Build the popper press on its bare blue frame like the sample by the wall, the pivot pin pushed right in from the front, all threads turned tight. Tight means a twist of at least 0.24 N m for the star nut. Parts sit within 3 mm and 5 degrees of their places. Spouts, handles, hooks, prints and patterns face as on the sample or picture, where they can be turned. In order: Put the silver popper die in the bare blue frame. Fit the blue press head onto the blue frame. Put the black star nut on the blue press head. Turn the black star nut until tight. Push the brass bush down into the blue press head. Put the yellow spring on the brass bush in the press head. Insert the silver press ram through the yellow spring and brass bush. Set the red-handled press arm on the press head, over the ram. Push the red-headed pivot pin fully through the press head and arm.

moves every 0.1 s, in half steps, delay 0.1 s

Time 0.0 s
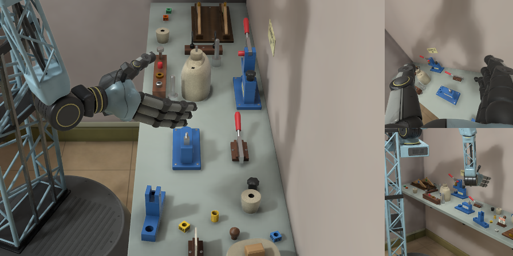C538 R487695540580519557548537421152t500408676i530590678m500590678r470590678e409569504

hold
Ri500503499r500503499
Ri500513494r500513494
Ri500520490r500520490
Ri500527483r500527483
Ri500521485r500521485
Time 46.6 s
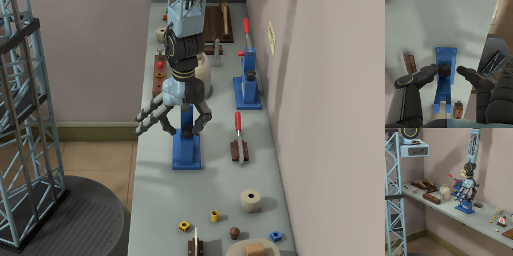C538 R498751572500600500400500500042t500464677i530624657m500529678r470624657e494567566

R510502484t500509498e504504505
R534502491t500510498
R548500502
R542500510t500500501
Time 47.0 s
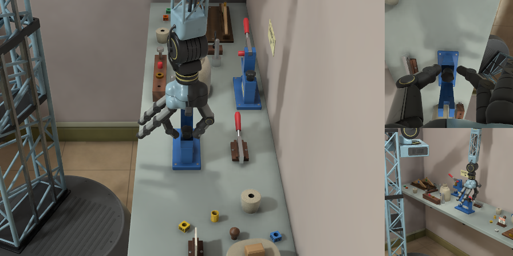C538 R502752569500600501400500500035t500471675i530624657m500529678r470624657e495567566

R516500513t500497501
R497500518
R490500526m500493499
R496500529m500492499
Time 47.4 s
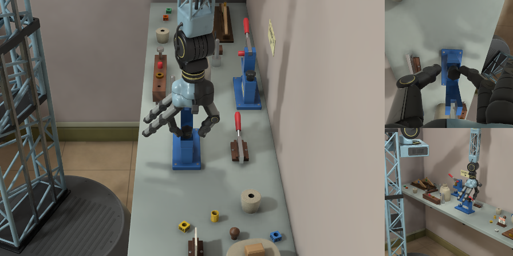C538 R504751572500600500400500500042t500470676i530624657m500535679r470624657e497567572

R502500527t500499500m500491498
R507500525m500490498
R516500523m500489498
R512500521m500488498
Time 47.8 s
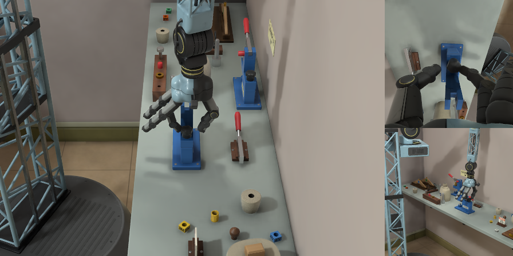C538 R504751577500600500400500500042t500469676i530624657m500534679r470624657e498567574

R490500516
R465500508m500490498
R452498498m500497499
R457498491m500504501
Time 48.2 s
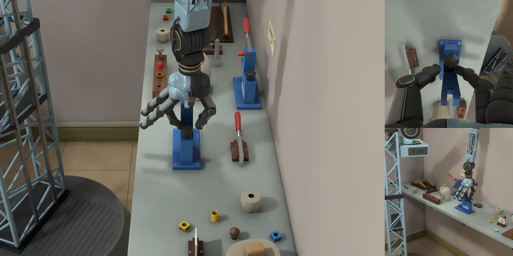C538 R501752580500600500400500500031t500469676i530624657m500523677r470624657e498567573

R483500485m500506501
R503502482
R511502476
R506502472t500503499
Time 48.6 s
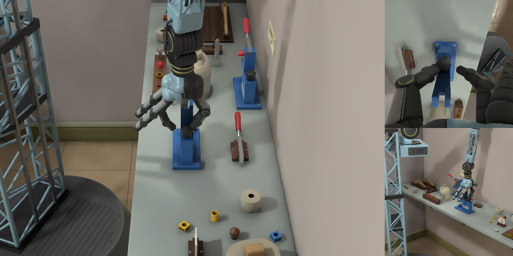C538 R498751577500600500400500500039t500466676i530624657m500528678r470624657e495567567

R498500473t500504499m500501500
R491500474
R485502476t500506499
R482502481t500508499
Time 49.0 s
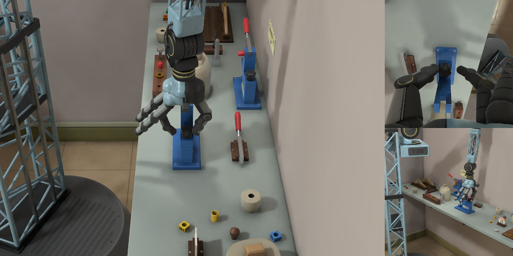C538 R498751572500600500400500500042t500464676i530624657m500529678r470624657e494567565

R485500491
Rt500510498
Rt500511498
Rt500512498
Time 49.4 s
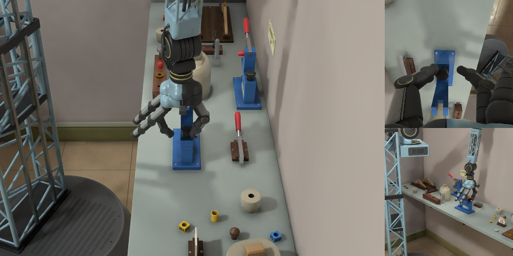C538 R497751570500600500400500501043t500463677i530624657m500529678r470624657e492567562

R498502501t500513497
R517502496t500513497
R536502497t500513497
R547500503
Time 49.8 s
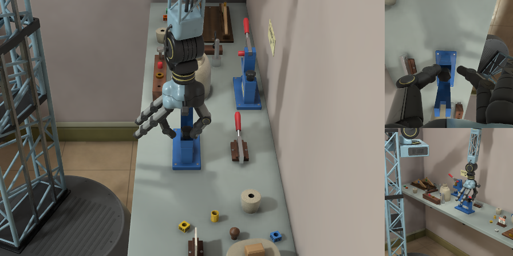C538 R499752569500600500400500501034t500472675i530624657m500529678r470624657e493567564

R543500509t500498500
R517500515t500493501
R497500518t500492502
R490500526m500493499
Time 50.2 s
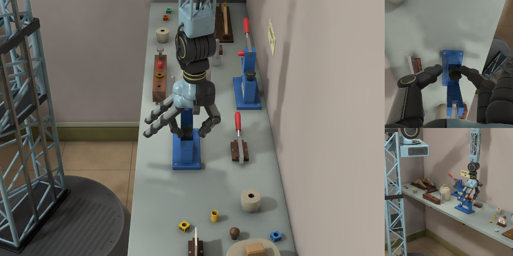C538 R505751570500600500400500500038t500474674i530624657m500535679r470624657e498567572

R494500528m500491499
R503500529m500490498
R509500526m500490498
R516500523m500489498
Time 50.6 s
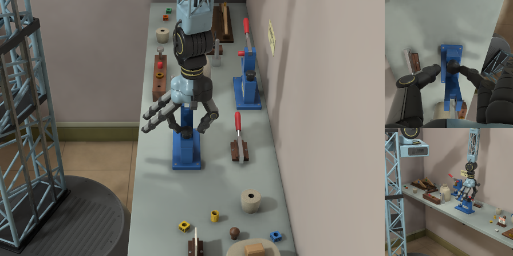C538 R504751576500600500400500500042t500469676i530624657m500534679r470624657e498567573

R511500520m500488498
R489500514m500488498
R465500508m500489498
R452498498m500497499
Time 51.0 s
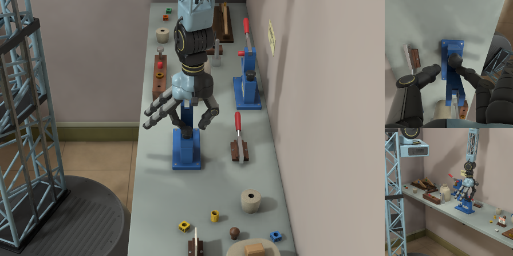C538 R503752580500600500400500500033t500469676i530624657m500525677r470624657e499567575

R457498491m500504501
R483500485m500507501
R505502483
R511502476t500503499
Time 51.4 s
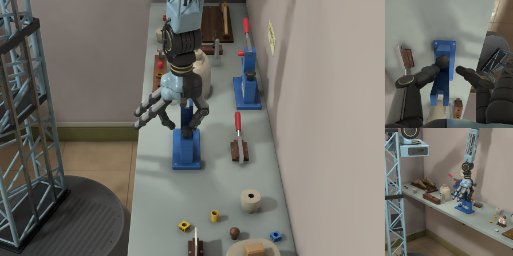C538 R497751578500600501400500500038t500466676i530624657m500527678r470624657e495568566

R507502471
R497502471t500504499
R492500471
R486500470t500506499
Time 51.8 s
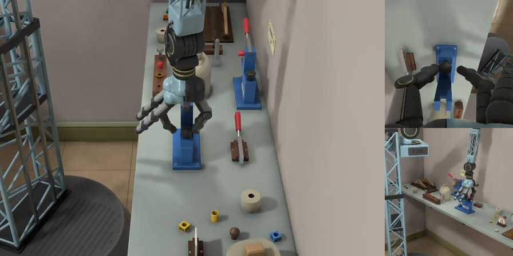C538 R499751574500600501400500499042t500464676i530624657m500529678r470624657e494567566

R489502470
R510502474t500510498
R532502482t500512498
R547500500t500507498
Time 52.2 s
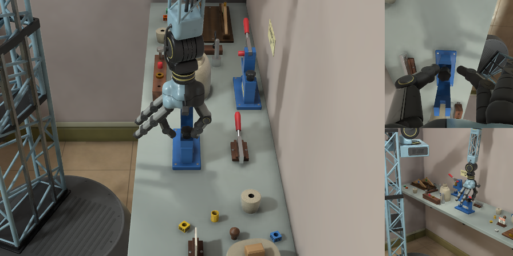C538 R499752569500600501400500500038t500468676i530624657m500529678r470624657e493567564

R542500510t500499500
R517500515
R497500518t500496501
R490500526m500493499
